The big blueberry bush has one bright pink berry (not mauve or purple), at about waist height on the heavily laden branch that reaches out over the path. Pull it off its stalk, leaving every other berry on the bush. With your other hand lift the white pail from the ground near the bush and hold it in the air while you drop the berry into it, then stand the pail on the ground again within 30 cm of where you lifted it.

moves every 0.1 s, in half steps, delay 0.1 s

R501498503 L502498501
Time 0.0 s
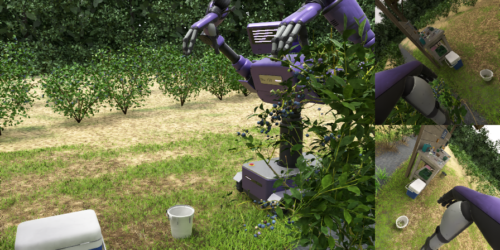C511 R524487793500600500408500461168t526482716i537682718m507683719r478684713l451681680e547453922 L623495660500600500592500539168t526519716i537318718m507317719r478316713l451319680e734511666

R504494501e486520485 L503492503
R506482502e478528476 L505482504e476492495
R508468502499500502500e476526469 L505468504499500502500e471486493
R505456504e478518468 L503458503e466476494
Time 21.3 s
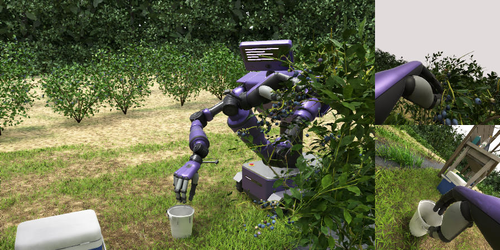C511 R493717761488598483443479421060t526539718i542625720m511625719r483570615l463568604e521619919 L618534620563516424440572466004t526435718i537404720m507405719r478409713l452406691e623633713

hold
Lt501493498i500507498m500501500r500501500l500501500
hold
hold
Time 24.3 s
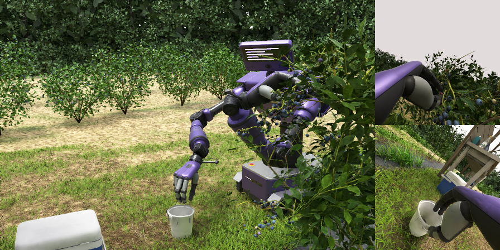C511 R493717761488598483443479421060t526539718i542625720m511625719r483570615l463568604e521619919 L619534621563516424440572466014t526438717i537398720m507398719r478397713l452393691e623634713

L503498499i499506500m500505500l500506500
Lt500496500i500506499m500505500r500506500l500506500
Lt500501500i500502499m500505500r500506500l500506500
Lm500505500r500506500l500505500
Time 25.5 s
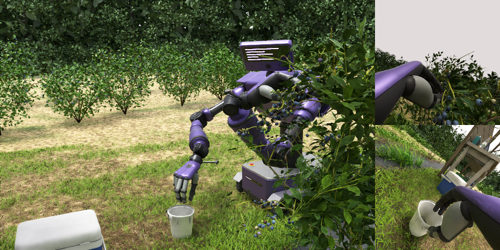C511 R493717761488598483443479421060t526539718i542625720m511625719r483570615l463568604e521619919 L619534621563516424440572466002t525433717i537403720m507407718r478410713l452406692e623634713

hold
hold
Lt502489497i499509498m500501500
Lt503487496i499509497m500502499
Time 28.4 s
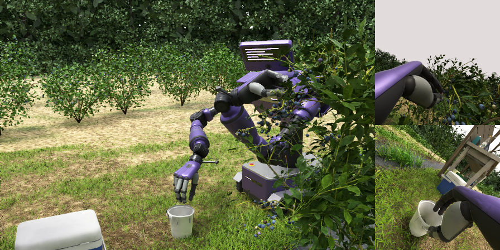C511 R494717761488598483443479421060t526539718i542625720m511625719r483570615l463568604e521619919 L609532632563516424440572466000t525431717i538403720m507410718r478411713l452407692e617631718

R521506488500522500500 L465490544504510495500i498510497
R519506485501526503500 L462494549504516493500t504491497i499509497
R522506484501528503500 L460498548505522491500t504492498
R524506484501530503500 L460504546506526487500t503492498e522538515
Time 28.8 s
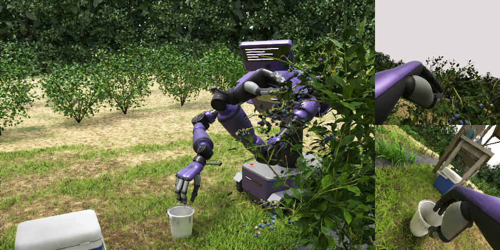C511 R496718759486598485431479431060t526539718i541625720m511625719r483570615l463568604e526625914 L603531640558517420440575472000t527432717i537403720m507409718r478411713l452407692e614634724

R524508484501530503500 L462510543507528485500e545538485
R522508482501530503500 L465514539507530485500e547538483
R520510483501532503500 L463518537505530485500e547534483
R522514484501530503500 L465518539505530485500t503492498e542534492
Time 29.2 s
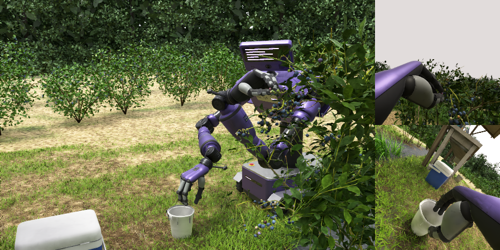C511 R500720755483598488417479448060t526539718i541625720m511625719r483570615l463568604e534631904 L593533648541517410443582490001t527433718i537403720m507409718r478411713l452407692e620641725

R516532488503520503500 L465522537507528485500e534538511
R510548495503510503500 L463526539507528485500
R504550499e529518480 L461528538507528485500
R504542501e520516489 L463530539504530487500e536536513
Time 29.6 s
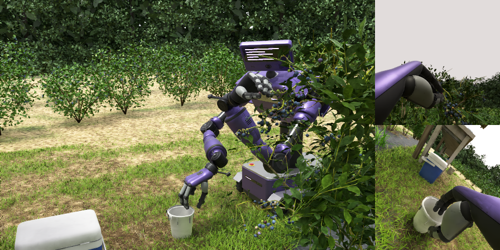C511 R503727753481598493410480462060t526539718i541625720m511625719r483570615l463568604e543635893 L583538656522519404453588507001t527433718i537403720m507409718r478411713l452407692e628649726

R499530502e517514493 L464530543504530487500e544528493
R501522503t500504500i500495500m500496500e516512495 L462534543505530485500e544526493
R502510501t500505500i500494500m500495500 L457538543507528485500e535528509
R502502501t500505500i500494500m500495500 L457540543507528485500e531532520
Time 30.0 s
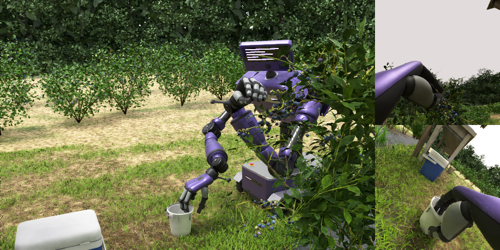C511 R503734753481598493410479462058t527540718i542624720m511624719r483570615l463568604e545637891 L573545665501522402467592520001t527433718i537403720m507409718r478411713l452407692e635655727

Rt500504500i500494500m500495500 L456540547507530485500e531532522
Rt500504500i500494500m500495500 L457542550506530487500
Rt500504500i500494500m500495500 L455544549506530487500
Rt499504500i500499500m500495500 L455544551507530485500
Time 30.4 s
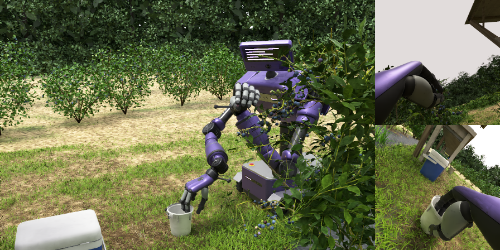C511 R503735753480598492410479462044t527546718i542615720m511617719r483570615l463568604e545638892 L562555675483528405484594530001t527433718i537403720m507409718r478411713l452407692e642662731

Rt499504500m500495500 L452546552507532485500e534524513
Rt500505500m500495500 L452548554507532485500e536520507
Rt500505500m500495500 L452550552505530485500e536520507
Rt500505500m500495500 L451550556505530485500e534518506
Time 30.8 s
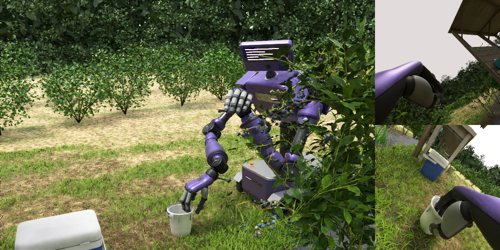C511 R503735753481598492410479462035t526551718i542614720m511611719r483570615l463568604e545638892 L550566687465535413503593536001t527433718i537403720m507409718r478411713l452407692e648666734

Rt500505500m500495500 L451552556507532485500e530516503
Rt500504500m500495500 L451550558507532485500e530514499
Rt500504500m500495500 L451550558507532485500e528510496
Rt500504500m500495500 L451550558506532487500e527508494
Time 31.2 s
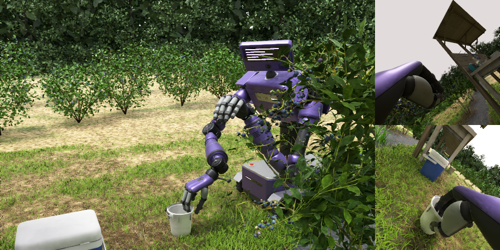C511 R503735753481598492410479462026t527557718i542614720m511604719r483570615l463568604e545638892 L538578700451543424523590537001t527433718i537403720m507409718r478411713l452407692e654670735

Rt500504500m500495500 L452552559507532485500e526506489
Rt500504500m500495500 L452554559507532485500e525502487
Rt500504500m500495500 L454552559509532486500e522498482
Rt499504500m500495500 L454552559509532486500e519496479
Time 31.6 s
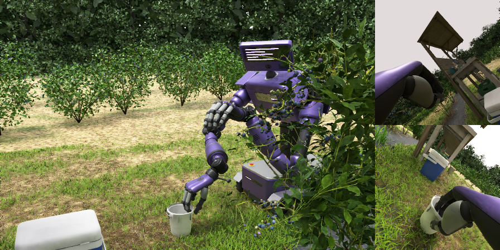C511 R503735753480598492410479462017t527562718i542614720m511597719r483570615l463568604e545638892 L527590713441552438541585533001t527433718i537403720m507409718r478411713l452407692e658670733

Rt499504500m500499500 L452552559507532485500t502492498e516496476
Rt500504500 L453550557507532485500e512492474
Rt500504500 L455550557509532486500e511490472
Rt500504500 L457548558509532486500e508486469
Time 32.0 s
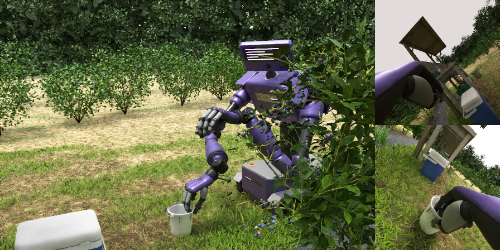C511 R503735753481598492410479462011t526567718i542614720m511595720r483570615l463568604e545638892 L516603728436562455558578525001t527433718i537404720m507409718r478411713l452407692e659669729

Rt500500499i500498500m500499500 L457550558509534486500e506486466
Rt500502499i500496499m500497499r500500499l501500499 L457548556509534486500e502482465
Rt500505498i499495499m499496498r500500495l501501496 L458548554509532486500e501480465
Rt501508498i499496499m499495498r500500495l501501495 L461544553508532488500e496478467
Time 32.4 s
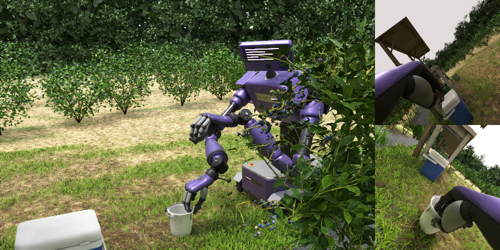C511 R503735753481598492410479462008t526570717i542612720m511595720r483570615l463568604e545638892 L507615742436572473572569513001t527433718i537404720m507409718r478411713l452407692e659665723

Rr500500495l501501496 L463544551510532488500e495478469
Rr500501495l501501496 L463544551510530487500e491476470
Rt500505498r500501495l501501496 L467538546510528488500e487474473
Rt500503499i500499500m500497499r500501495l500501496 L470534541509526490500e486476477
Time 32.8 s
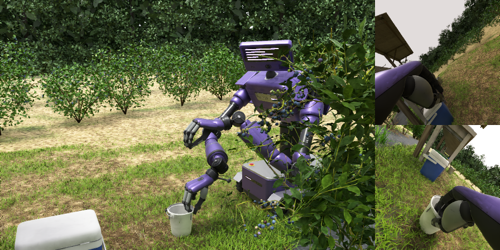C511 R503735753480598492410479462004t527571717i541609719m511594719r483570608l463570598e545638892 L498627755441580491581559499001t527433718i537404720m507409718r478411713l452407692e655659716

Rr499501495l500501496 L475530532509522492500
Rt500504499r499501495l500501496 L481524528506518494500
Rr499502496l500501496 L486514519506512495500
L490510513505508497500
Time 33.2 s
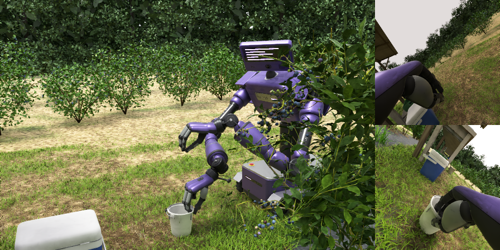C511 R503735753480598492410479462005t526571717i541609719m511594719r483571602l462572592e545638892 L493634765448585504584552487001t527433718i537404720m507409718r478411713l452407692e651654711

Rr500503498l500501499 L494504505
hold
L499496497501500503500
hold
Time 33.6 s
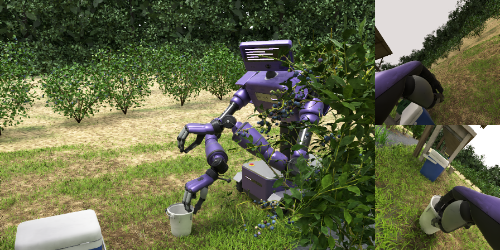C511 R503735753481598492410479462005t526571717i541609719m511594719r483574599l462573590e545638892 L492636767450586508585551484001t527433718i537404720m507409718r478411713l452407692e650653711

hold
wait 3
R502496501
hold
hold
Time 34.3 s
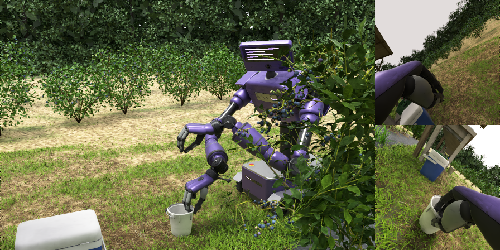C511 R503735753481598492410479462005t526571717i541609719m511594719r483574599l461573590e545638892 L492636767449586508584552484001t527433718i537404720m507409718r478411713l452407692e651653711

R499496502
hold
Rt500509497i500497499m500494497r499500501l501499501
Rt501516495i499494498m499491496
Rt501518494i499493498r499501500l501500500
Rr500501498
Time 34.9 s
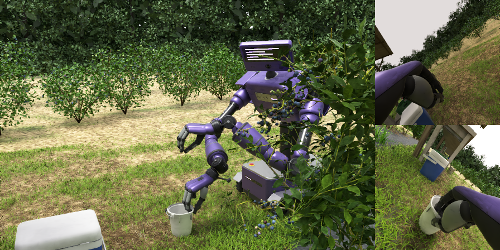C511 R503735753481598492410479462003t526572717i541608719m511593719r482574600l462572591e545638892 L492636767449586508584552484001t527433718i537404720m507409718r478411713l452407692e651653711

R502494501499500502500m500490495l500501499
R502486501496500505500
R504478501495500509500
R506472502495500511500t501518494
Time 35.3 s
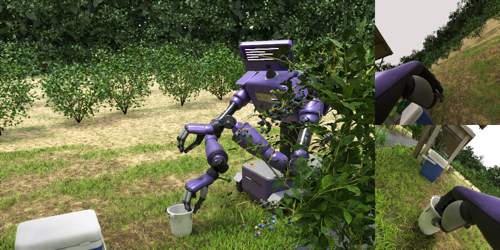C511 R503734753479597491410477462002t527572717i541608719m512593719r482575598l461573590e545638892 L492636767449586508584552484001t527433718i537404720m507409718r478411713l452407692e651653711

R505466504493498515500t501520492i499493498m498488494
R504456508493498517500t501522491i499491497m498486493e494502513
R502446515495492515500t501523491i499490497m498484492e477492528
R496434528496482511500m499483491e456482555
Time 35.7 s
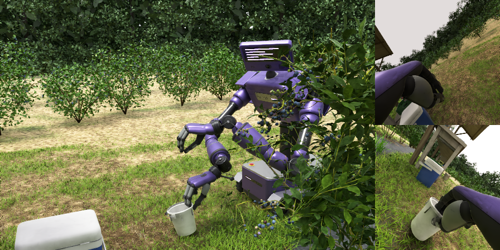C511 R504726754469594486414466463002t527574716i540608719m511596721r482575598l461573589e543639896 L492636767449586508584552484001t527433718i537404720m507409718r478411713l452407692e651653711

R489432541498476506500i499491497e440472580
R490432547500472500500e434462591
R489434549503470499500e435454593 L502498501
R486432550503470499500e442448593
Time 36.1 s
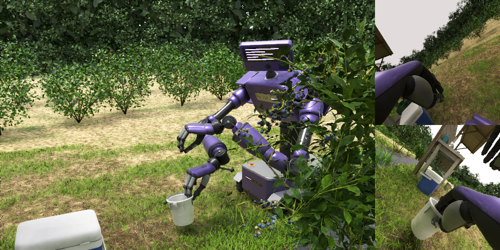C511 R503712761466592478423460451001t527574716i541607718m512595720r482575598l461573589e531633913 L492636767449585508584552484001t527433718i537404720m507409718r478411713l452407692e651653711

R489430549501470496500e446442592
R489428549501470496500e451438591
R489430549501468498500e454434588
R489430549501468498500e459428584
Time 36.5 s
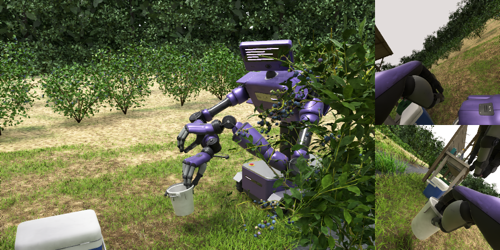C511 R501698771472592472436460434001t527574716i541607718m512595720r482575598l461573589e519620933 L492636767449585508584552484001t527433718i537404720m507409718r478411713l452407692e651653711

R487430548501470498500m497482491l501500499e465424579 Lt501492498
R488430546499472497500e471422573
R488436545499474497500
R490442539501476498500
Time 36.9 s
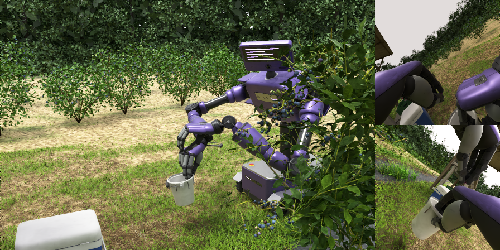C511 R499685781479592467452460421001t527574716i541607718m511595720r483575598l461573589e512604951 L492636767449585508584552484001t526433718i537404720m507409718r478411713l452407692e651653711

R492450533501480498500
R494456527501482498500
R495464524501486498500
R494468519499490497500
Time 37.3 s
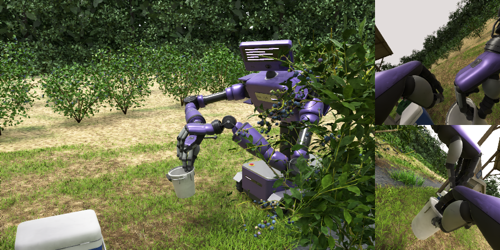C511 R498675788485592464466461415001t527574716i541607718m511595720r483575598l461573589e509590962 L492636767449585508584552484001t525433718i537404720m507409718r478411713l452407692e651653711

R498478512499494497500
Rt501522492i499492498m499481490l501500500
R500494500
hold
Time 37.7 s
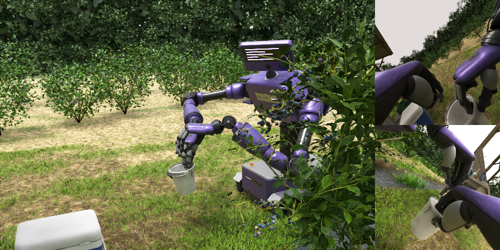C511 R498671791488592463470461413001t527574716i541607718m511595720r483575598l461573589e508584965 L492636767449586508584552484001t525433718i537404720m507409718r478411713l452407692e651653711

R500494500499500502500
L502504501
L502520501
L501536503
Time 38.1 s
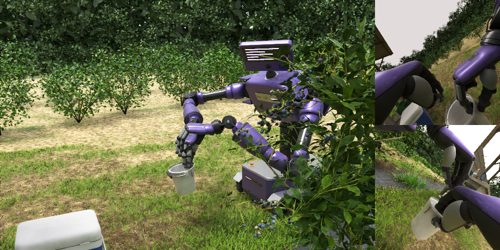C511 R497671790488592463470461413001t527574716i540607718m512595720r483575598l461573589e508583965 L492636767449586508584552484001t525433718i537404720m507409718r478411713l452407692e651653711

L501546503
L501550503t504492497
L502550501
L504548501
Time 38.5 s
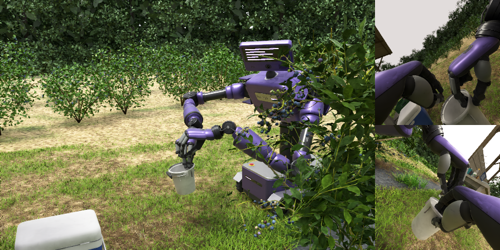C511 R497671790488592463470461413001t527574716i540607718m512595720r483575598l461573589e508583965 L492646767449586508584552484000t525433718i537404720m507409718r478411713l452407692e655657712

L502542501
L501532503
L501522503
L502514501
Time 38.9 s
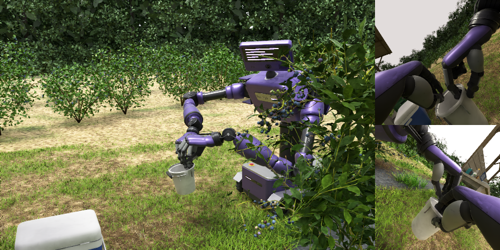C511 R497671790488592463470461413001t527574716i540607718m512595720r483575598l461573589e508583965 L492655767449585508584552484001t526433717i537404720m507409718r478411713l452407692e660660714

Rt500521492i500493498m498480489 L502506501
Lt501496499i499504498
Lt500499500i500501500
Lt500501500i500498500m500498500r500498500l500498500
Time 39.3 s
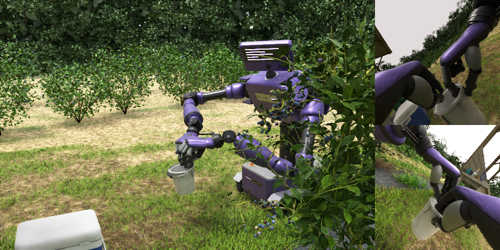C511 R497671790488592463470461413001t527573716i541607719m512595720r483575598l461573589e508583965 L492658767449585508584552484001t526434717i537404720m507409718r478411713l452407692e661661715

Lt500503500i500497500m500497500r500497500l500497500
Lt501504500i500496500m500495500r500495500l500495500
Lt501507500i500492500m500490501r500488500l500490500
Lm500489501r500488499l500491499
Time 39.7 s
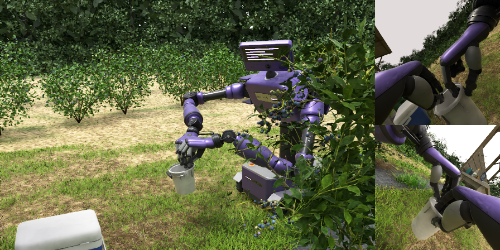C511 R497671790488592463470461413001t527573716i541607719m512595720r483575598l461573589e508583965 L492657767449586508584552484008t526437718i537400720m507406718r478408713l452403691e661661715

Lr500489500l500490500
Ll500493500
Lm500499500
hold
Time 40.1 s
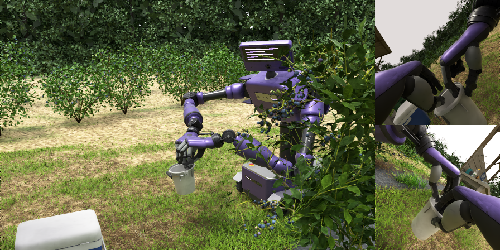C511 R497671790488592463470461413001t527573716i541607719m512595720r483575598l461573589e508583965 L492657767449586508584552484021t527442718i537394720m507395719r478394713l452391691e661661715

hold
R502514501e502514488 L500482500
R502532501e504528487 L500464500
R503548499e509552486 L501448503
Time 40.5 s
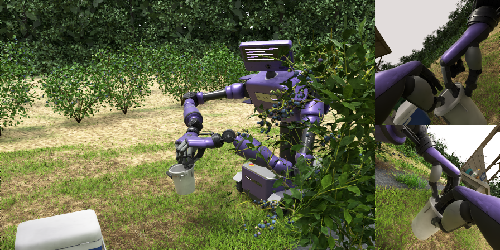C511 R497672790488592463470461413001t527573716i541607719m512595720r483575598l461573589e508583965 L492657767449586508584552484022t527442718i537394720m507395719r478393713l452389691e660661715

R504554495499504502500e513572485 L501446503
R508558481499514504500e519596472 L499440502
R510558469498524508500e528616458 L500440500
R517562459497528510500e537626442 L502446501
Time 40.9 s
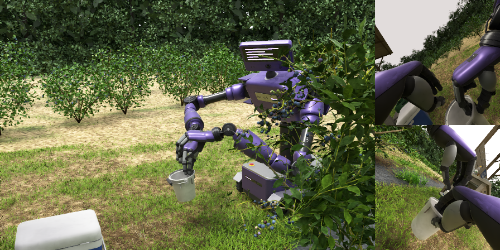C511 R498684789486592465466462414001t527573716i541607719m512595720r483575598l461573589e510594962 L492646767449585508584552485022t527442718i537394720m507395719r478393713l452389691e655657713

R518562455496532511500m497479488e545628430 L502454501
R517562451496534511500e553624416 L501462503
R518564449496536511500e558616407 L500470500
R518564449498536514500e565606399 L500482500
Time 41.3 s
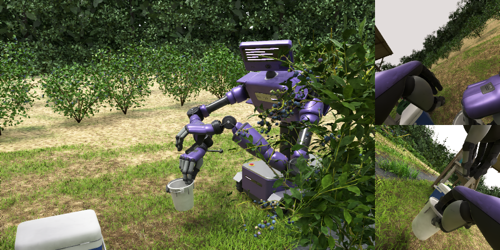C511 R499698780475592469449460424001t526573716i541606719m510595720r483575598l461573589e517617948 L492636767449586508584552485022t527442718i537394720m507395719r478393713l452389691e650653711

R518564449498536514500e571598392
R518562449498534512500e576586390 L501500503500500500500
R517560451498532512500e581574389 L502498501
R516556455498530512500e581562393
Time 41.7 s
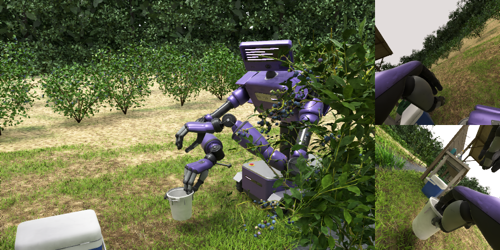C511 R502712769463590477434457439001t526573716i541606719m510595720r483575598l461573589e530636926 L492634767449586508584551485022t527442718i537394720m507395719r478393713l452389691e649653711

R514554460498526512500e578550403
R513554473499518510500e567540427
R509550484498512508500e553530450
R504544493
